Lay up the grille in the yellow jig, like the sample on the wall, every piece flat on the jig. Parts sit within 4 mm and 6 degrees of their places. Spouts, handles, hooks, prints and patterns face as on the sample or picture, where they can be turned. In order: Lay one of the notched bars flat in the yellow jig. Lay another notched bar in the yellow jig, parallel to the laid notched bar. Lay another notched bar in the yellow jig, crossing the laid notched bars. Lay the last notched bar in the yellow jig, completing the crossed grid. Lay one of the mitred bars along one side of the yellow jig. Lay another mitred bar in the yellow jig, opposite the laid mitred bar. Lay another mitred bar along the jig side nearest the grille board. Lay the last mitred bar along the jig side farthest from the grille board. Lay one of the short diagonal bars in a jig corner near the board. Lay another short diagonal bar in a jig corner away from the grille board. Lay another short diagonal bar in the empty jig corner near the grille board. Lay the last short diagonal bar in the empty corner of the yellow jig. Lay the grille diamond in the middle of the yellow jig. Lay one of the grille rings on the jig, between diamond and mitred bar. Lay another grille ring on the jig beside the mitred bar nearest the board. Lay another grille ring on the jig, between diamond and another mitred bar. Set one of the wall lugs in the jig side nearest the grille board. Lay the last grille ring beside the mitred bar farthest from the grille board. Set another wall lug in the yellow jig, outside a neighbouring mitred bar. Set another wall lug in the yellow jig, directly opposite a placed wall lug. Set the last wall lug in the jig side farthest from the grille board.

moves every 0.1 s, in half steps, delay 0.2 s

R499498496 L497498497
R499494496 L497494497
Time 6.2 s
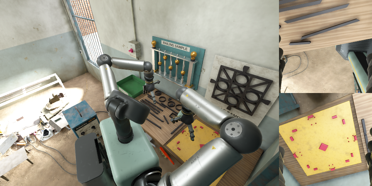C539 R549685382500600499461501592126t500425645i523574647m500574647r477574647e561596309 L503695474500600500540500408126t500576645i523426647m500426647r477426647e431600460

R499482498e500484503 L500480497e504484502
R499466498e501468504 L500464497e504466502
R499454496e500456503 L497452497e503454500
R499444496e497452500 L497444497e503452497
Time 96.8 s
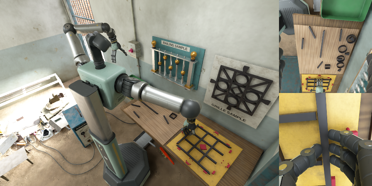C539 R574757421500600498438502579007t500487645i523512646m500512646r477512646e548634374 L438644569517598494574491567126t500576645i523426647m500426647r477426647e352567549

R497498498
R499500497
R498500499
R498502499
R497502501
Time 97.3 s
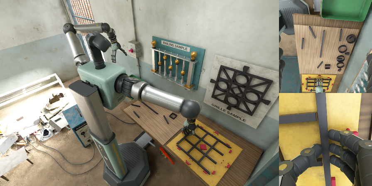C539 R574757421499600499438501579007t500487645i523512646m500512646r477512646e548634374 L438644569517598494574491567126t500576645i523426647m500426647r477426647e352567549

R498502499
R499502497
R499504497
R498504499
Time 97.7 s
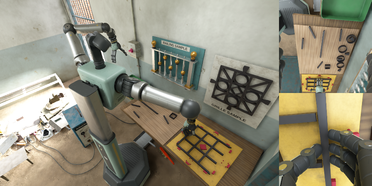C539 R574759421499600499438501579007t500487645i523512646m500512646r477512646e548634375 L438644569517598494574491567126t500576645i523426647m500426647r477426647e352567549

R497504501
R497506501
R497504501
hold
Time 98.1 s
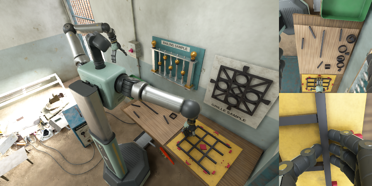C539 R575760420499600499438501579007t500487645i523512646m500512646r477512646e549635375 L438644569517598494574491567126t500576645i523426647m500426647r477426647e352567549

hold
Rt500507497i500496499m500496499r500497499
R497496501t500501500i500499500m500499500r500499500
R497490501t500499500i500501500m500501500r500501500
R498484499
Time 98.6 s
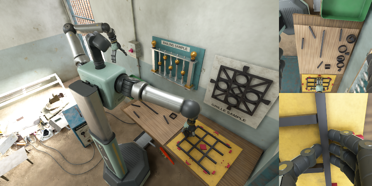C539 R575761421499600499438501579007t500487645i523512646m500512646r477512646e549635376 L438644569517598494574491567126t500576645i523426647m500426647r477426647e352567549

R498474499t500500499i500501500m500501500r500501500
R494466501500498500500t500499500i500502500m500502500r500502500
R484462514500492500500t500496500i500504500m500504500r500504500
R469460530500484500500
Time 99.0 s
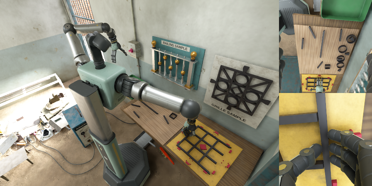C539 R575758421499600499438501579009t500486645i523513647m500513647r477513646e548634374 L438644569517598494574491567126t500576645i523426647m500426647r477426647e352567549

R449466555500472500500
R435474575498464499500
R426482586498458499500
R421488590500456500500e530518558
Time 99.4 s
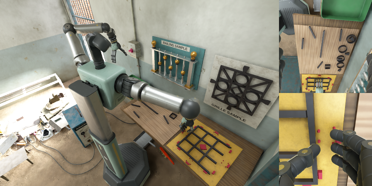C539 R569751427500600499429500571016t500482645i523516647m500516647r477516646e548633373 L438644568517598494574491567126t500576645i523426647m500426647r477426647e352567549

R420494587500456500500
R422496588500456500500
R420498587499456502500
R419498589500456500500
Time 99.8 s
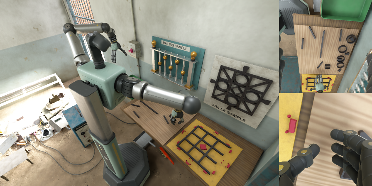C539 R553748447501600499410501544017t500482645i523517647m500517647r477517646e553636385 L438644569517598494574491567126t500576645i523426647m500426647r477426647e352567549

R419498589500454500500e521528607
R422498588502456501500e513522612
R421498590502456501500e504524618
R419498589500454500500e496524624
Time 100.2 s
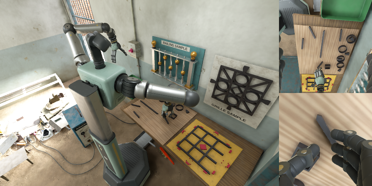C539 R536748466500600498401501512017t500482645i523517647m500517647r477517646e559643405 L438644569517598494574491567126t500576645i523426647m500426647r477426647e352567549

R419498589500454500500e486520628
R422498588500456500500e480500631
R423502586500456500500e471496630
R426502586500458500500e461502619
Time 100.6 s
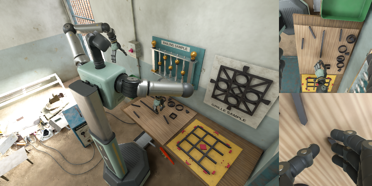C539 R519748486501600499402500478017t500482645i523517647m500517647r477517646e558648431 L438644569517598494574491567126t500576645i523426647m500426647r477426647e352567549

R433506574500462500500e459508597
R441508565502468501500
R457512546502476501500
R471514531502484501500
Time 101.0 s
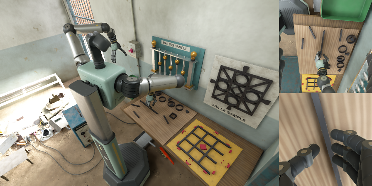C539 R504749504501600499414500449017t500482645i523517647m500517647r477517646e550648457 L438644569518598494574491567126t500576645i523426647m500426647r477426647e352567549

R484518514500490500500
R496516502
R502510497
hold
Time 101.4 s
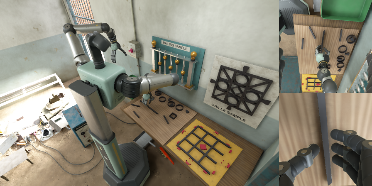C539 R496752512501600499422500438017t500482645i523517647m500517647r477517646e544650466 L438645569518598494574491567126t500576645i523426647m500426647r477426647e351567549

hold
hold
hold
hold
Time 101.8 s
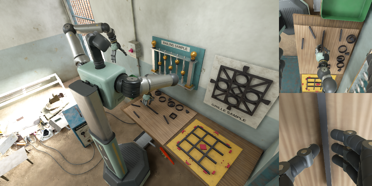C539 R497754512501600499422500438017t500482645i523517647m500517647r477517646e544651466 L438644569518598494574491567126t500576645i523426647m500426647r477426647e351567549

hold
R502500497
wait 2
R499498497
hold
R499504497
R499512497
R499520497
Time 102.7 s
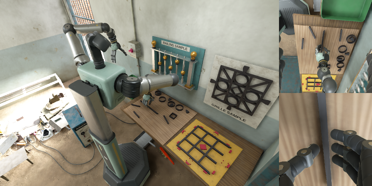C539 R497754512501600499422500438017t500482645i523517647m500517647r477517646e544651466 L438644569518598494574491567126t500576645i523426647m500426647r477426647e351567549

R501522498503500499500
R501518498
R499512497
R499508497
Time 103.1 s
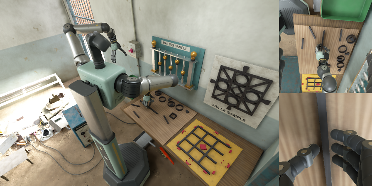C539 R497758512501600499422500438017t500482645i523517647m500517647r477517646e543653466 L438644569518598494574491567126t500576645i523426647m500426647r477426647e351567549

hold
hold
hold
R499500497t500503500i500496500m500496500r500497500
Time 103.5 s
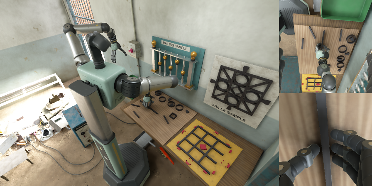C539 R497760512501600500422501438017t500482645i523517647m500517647r477517646e543655465 L438644569518598494574491567126t500576645i523426647m500426647r477426647e351567549

R499502497t500505500i500495500m500495500r500495500
Ri500495500m500495500
Rt500505500i500495500m500495500r500495500
Rt500501500i500495500m500495500r500495500
Rt500502499i500499499m500499499r500499499
R501502498t500508496i500497498m500497498r500497498
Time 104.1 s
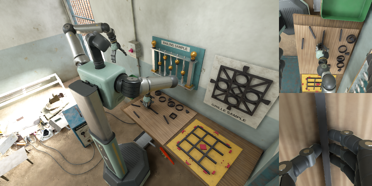C539 R497760512501600500422501438009t500485645i523512647m500512647r477512647e543655465 L438644569518598494574491567126t500576645i523426647m500426647r477426647e351567549

Rt500513494i500495497m500495497r500495497
Rt500514493i500493497m500493497r500494497
Rt500513495r500494498
R499492497
R499482497
